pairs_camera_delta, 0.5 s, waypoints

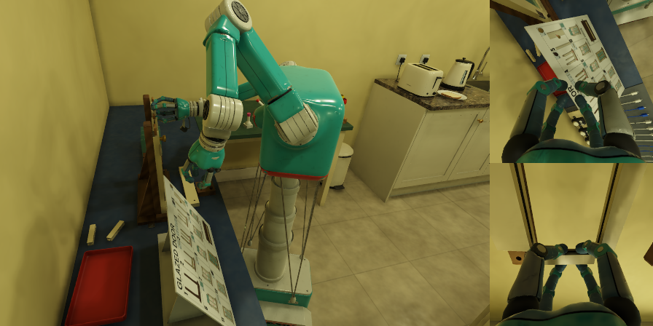R -336 -197 1077, -95 9 -30, 28 -16 -95, 21, tips 0 -17 122, 18 0 123, 0 18 123, -19 0 122. L -119 39 739, -34 67 66, 86 -7 51, 19, tips 0 16 123, 17 0 123, 0 -16 123, -17 0 123. Base. Camera 1585, 7 -83 -55

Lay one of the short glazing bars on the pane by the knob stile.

R: position x=+0 y=+7 z=+2 rotation rx=-0.8 ry=-0.2 rz=-0.5 grip=-15 thumb thumb_x=+0 thumb_y=+13 thumb_z=-7 index index_x=-22 index_y=+2 index_z=-13 middle middle_x=-1 middle_y=-24 middle_z=-14 ring ring_x=+23 ring_y=+2 ring_z=-14 | L: position x=+0 y=+0 z=+0 grip=-1 thumb thumb_x=+0 thumb_y=+0 thumb_z=+0 index index_x=+1 index_y=+0 index_z=+0 middle middle_x=+0 middle_y=-1 middle_z=+1 ring ring_x=+0 ring_y=+0 ring_z=+0 | base forward=+0 left=+0 turn_left=+0.0
